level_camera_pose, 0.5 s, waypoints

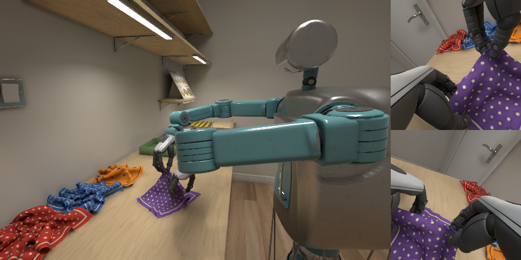R -112 326 721, 12 98 -14, -76 0 -66, 1, tips 16 42 123, 21 56 125, 4 58 125. L -47 379 647, -14 97 17, 83 2 56, 40, tips 15 -20 124, 21 -75 125, 4 -76 125. Base. Camera 1220, 0 22 98, 100 -1 0
R472581430512598486424500434001t500500500i500500500m500500500 L488595412486597517583502556040t500500500i500500500m500500500 B500500500

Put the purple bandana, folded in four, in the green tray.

R472582430512598486424500434000t500508497i500493498m500497499 L488595412486597517584502555030t500493500i500507500m500506500
